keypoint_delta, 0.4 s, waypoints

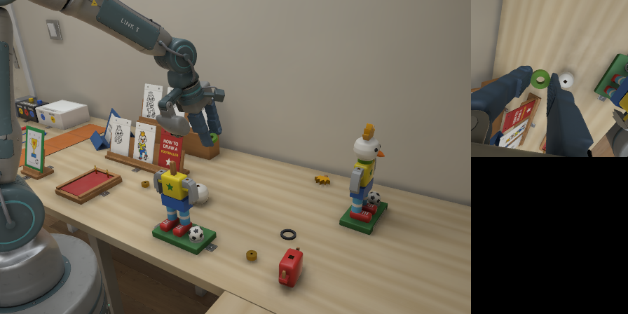R -86 388 921, 23 95 22, -46 30 -84, 31. Camera 1329, -1 43 90, 100 3 0

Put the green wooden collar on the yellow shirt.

R457429384460524450463499465
